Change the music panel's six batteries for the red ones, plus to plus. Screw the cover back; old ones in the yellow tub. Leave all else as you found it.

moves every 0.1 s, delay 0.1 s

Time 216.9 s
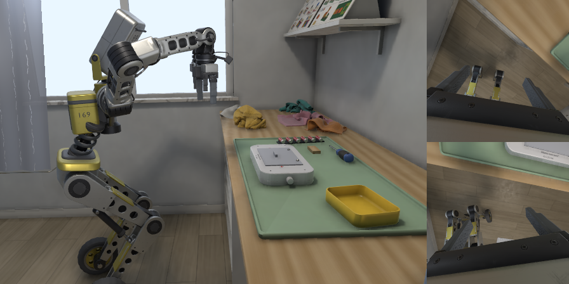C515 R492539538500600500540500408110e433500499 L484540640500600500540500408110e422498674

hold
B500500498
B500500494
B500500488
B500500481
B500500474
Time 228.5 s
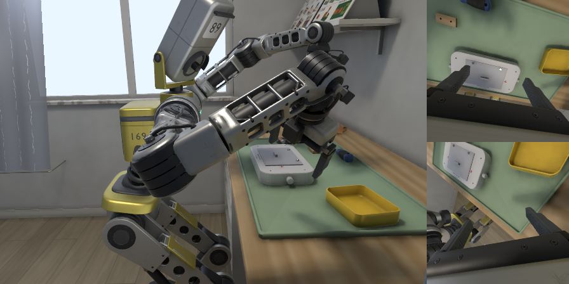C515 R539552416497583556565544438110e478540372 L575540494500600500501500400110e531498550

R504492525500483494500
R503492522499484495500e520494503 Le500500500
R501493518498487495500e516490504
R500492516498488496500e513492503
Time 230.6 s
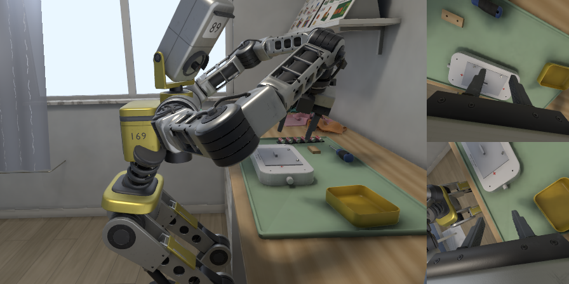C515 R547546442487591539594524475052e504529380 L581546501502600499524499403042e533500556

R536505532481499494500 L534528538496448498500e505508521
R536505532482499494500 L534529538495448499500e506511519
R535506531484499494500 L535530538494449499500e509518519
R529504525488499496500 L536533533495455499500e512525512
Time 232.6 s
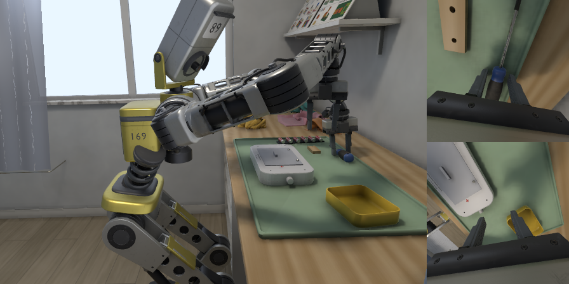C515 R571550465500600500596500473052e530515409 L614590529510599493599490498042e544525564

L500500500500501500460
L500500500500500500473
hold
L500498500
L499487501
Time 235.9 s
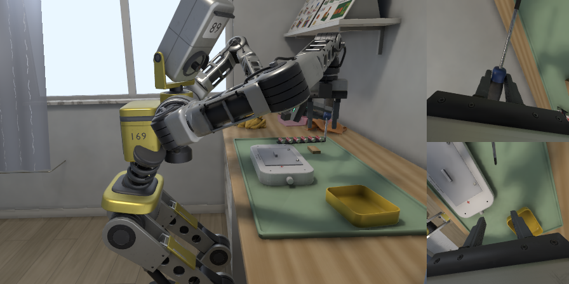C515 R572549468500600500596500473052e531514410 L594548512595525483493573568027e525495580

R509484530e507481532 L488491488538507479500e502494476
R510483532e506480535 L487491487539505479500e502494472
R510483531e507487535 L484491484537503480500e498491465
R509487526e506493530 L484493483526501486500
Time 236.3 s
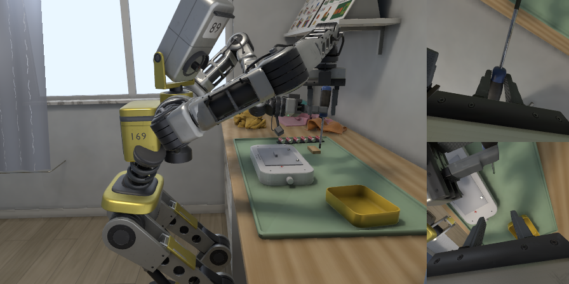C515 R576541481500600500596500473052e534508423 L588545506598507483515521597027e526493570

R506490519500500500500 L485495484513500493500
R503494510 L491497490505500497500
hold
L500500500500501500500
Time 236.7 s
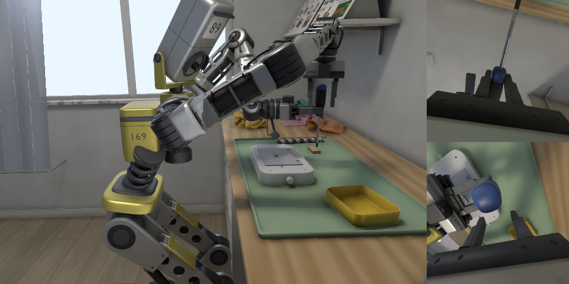C515 R578538488500600500596500473052e536505434 L583543501599500483517500599027e524489559

hold
hold
hold
R505500509500494500500
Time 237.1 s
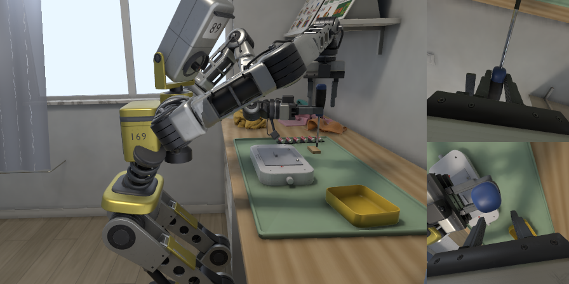C515 R578538488500600500596500473052e536505434 L583543501598500482518500598027e524489559

R509500518500488500500
R509500524500489500500
R507500524500493500500
R505500520
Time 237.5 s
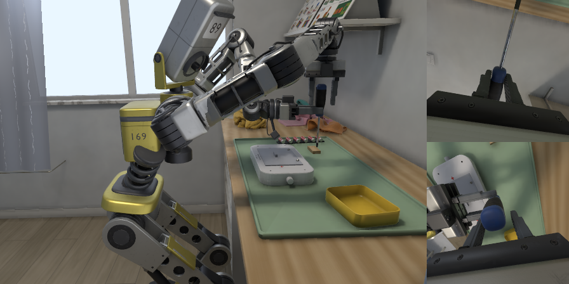C515 R581538496500600500599500486052e537506442 L583543501598500483517500598027e524489559

R503501515
R501500508
hold
hold
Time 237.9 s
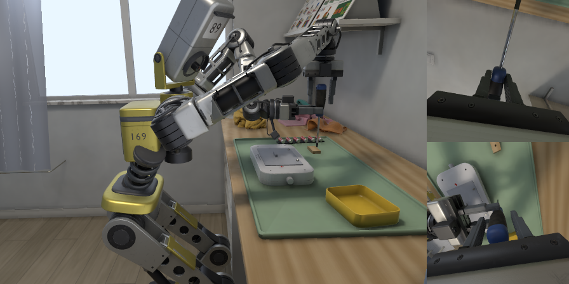C515 R581538501500600500599500487052e538507449 L583543501598500482518500598027e524489559

R500500500500500499460
R500500500500500500460 L500500500
R500500500500500500460
hold
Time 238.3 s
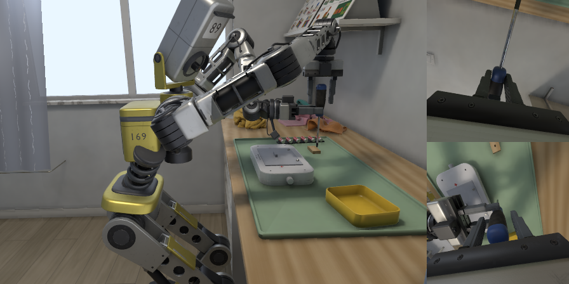C515 R581538501500600500599500487052e538507449 L583543501598500482518500598027e524489559

hold
R500500500500500500471
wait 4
L500500500500500500525
hold
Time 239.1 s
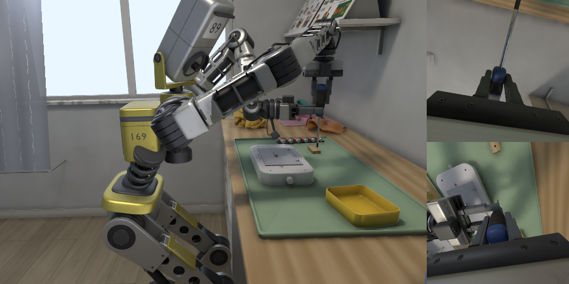C515 R581538501500600500599500487029e538507449 L583543501598500482518500598027e524489559

hold
hold
L493500502
L481500506
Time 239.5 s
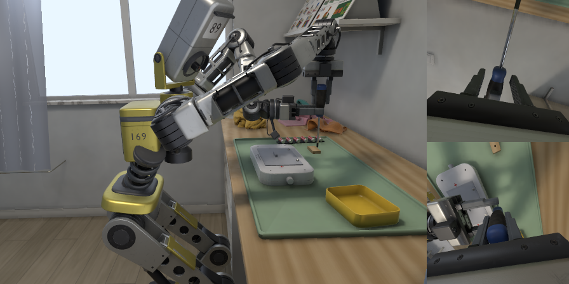C515 R582538501500600500599500487029e538507449 L583543501598500482518500598052e524489559

L474501509493501507518
L475505510481503519500
L481508510473504527500
L486510510471504530500e496513559
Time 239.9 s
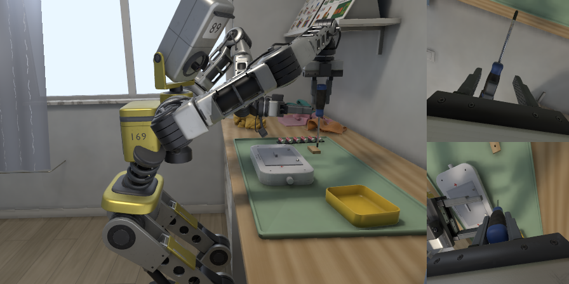C515 R581538501500600500599500487029e538507449 L574544504597510480519516597070e522489567

R499499498500505500500 L489511510471502531500e493517557
R495498496500514500500 L491511510472500532500e490521553
R492497495500526500500e496493490 L492511510474498533500
R489498494500538500500e494491487 L493510510475497533500
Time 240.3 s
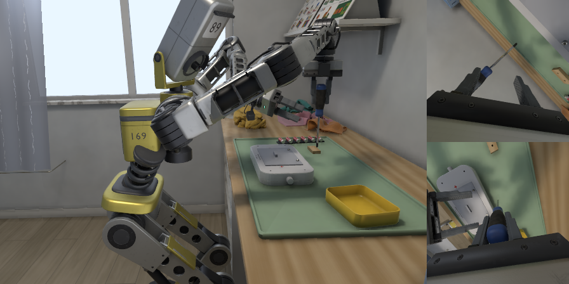C515 R581538501500600500598500478029e537506448 L568549508585540466503562578070e519496592

R488499493500546500500e494492486 L493510509476495534500
R489499492500550501500e493492486 L492509509477494535500
R490499493500552501500e493491488 L491508509478493535500
R490499494500552500500e493491489 L491508510480492536500
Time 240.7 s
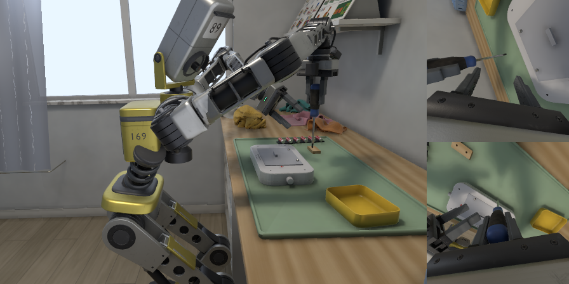C515 R575537497500600500557500418029e534501440 L564553512559563449456578545070e511506610

R490500494500552500500e491490489 L491509510482492538500
R490500494500552500500e490490490 L490508510484492538500
R490499494500552500500e490489491 L490508512486491539500
R490499494500552500500e489489492 L489508513487490540500
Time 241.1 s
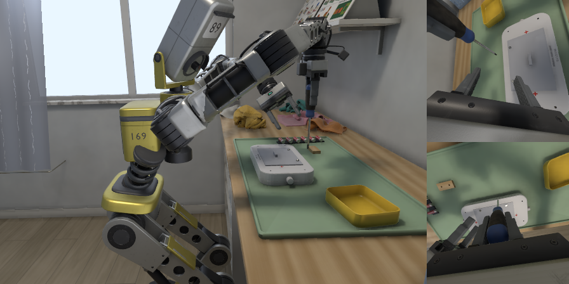C515 R572537495500600500492500400029e531498437 L561556516533570437419556520070e510513615

R490499493500552500500e488488492 L488510518489492537500
R490500493500552500500e488488492 L486513526492494531500
R489500493500551500500e487487492 L485521534496496521500
R488500493500548500500e485487493 L485531539499498510500
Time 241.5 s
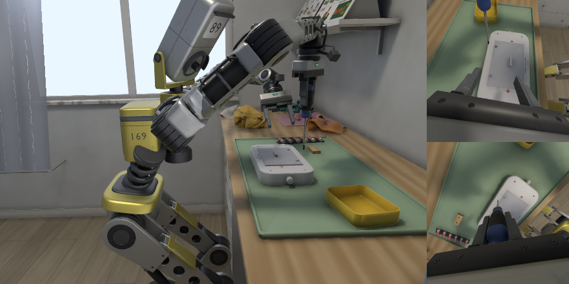C515 R568537492500600500424500435029e527493433 L556560525504568427400508502070e507523620

R489499493500540500500e486489494 L488534531
R491499494500529500500e489492495 L494532513
R494500496500518500500 L498522500
L500510498
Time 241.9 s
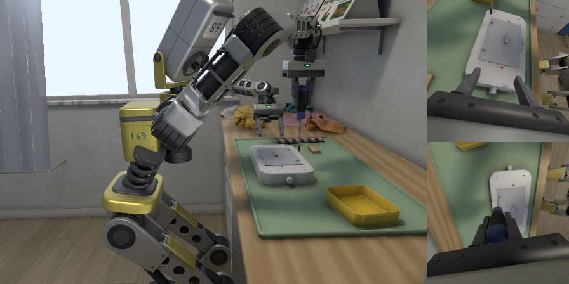C515 R563537489500600500401500489029e521488430 L551574536499567425400500500070e498532626

hold
hold
L500500500
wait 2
R500507498 L500504500
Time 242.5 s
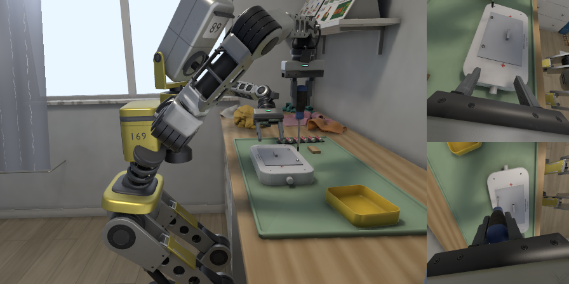C515 R562537488500600500400500495029e520488430 L550576536499567426400500501070e499532626

R500514497 L500509499
R500515498 L500510499
R500511500 L500508500
R500508500 L500506500
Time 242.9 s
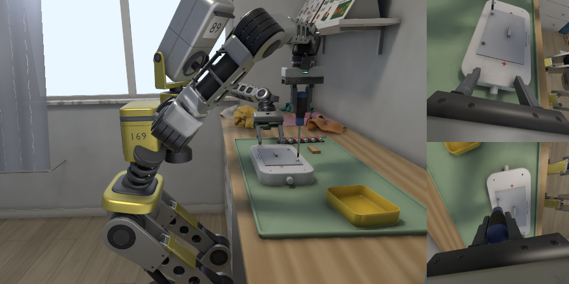C515 R562542487500600500400500495029e521489428 L550579536499567426400500501070e499533626

R500507500500497500500 L500507500
R501504500500478501500 L500508501
R501502500500456501500e508510495 L500508501501500500500
R501502500500446501500
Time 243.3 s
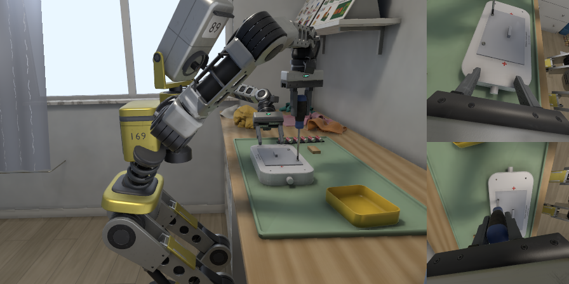C515 R562544488500600500404500473029e523491427 L551579536500566425400500500070e499533626

R501502501500444500500
R501501501500444501500e510514496
R501501500500444501500
R501501500500444501500e508512497
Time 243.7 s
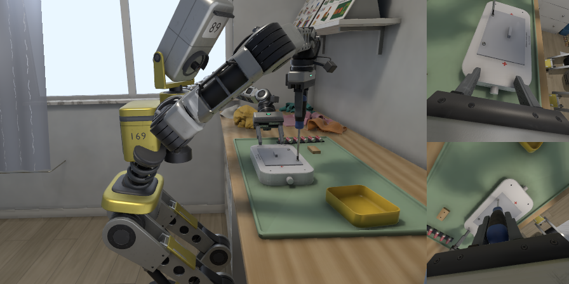C515 R563544488500600500455500411029e527496425 L551579536500566425400500500070e499534626

R501501500500445501500
R500501501500445501500
R500501501500445501500e507511499
R500501501500444501500
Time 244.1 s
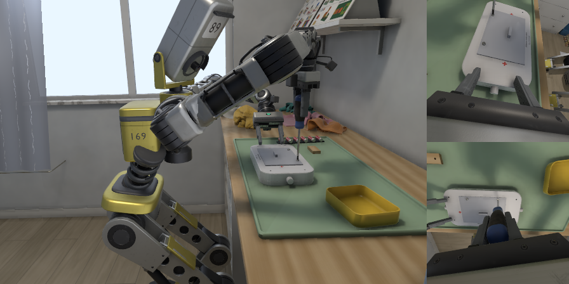C515 R563544488500600500535500406029e531502424 L551579536500566425400500500070e499534626

R500502501499445500500
R500502500500445500500e507511500
R500501500500445501500
R500502500499445501500
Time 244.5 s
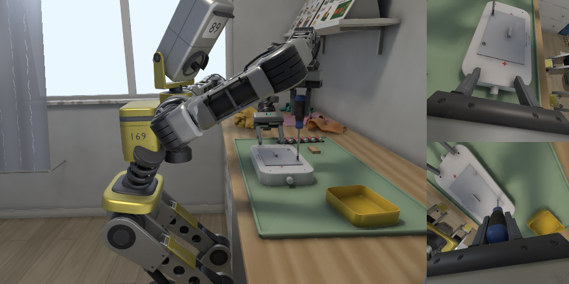C515 R562544488500600501593500463029e534506424 L551579536500566425400500500070e499534626

R499502500499444500500e502503501
R499502499500444500500e499498499
R500502499500445500500e500500500
R500502500499445500500e500499501
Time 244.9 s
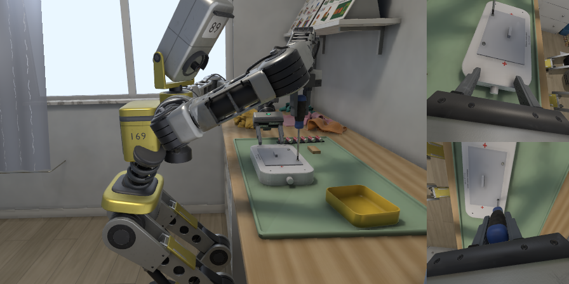C515 R562544488500600501590499544029e535508424 L551579536500566425400500500070e499534626

R500502500499445500500
R500502499499445500500e501501500
R501501499500445500500e499499499
R501502499500445500500e500500500
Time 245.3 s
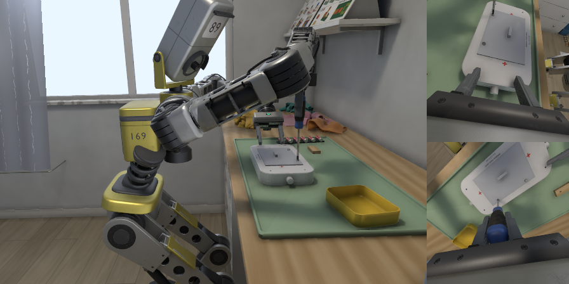C515 R562544488500600500529500596029e535509424 L551579536500566425400500500070e499533626

R501502499500448500500e499498500
R501502500500467500500
hold
hold
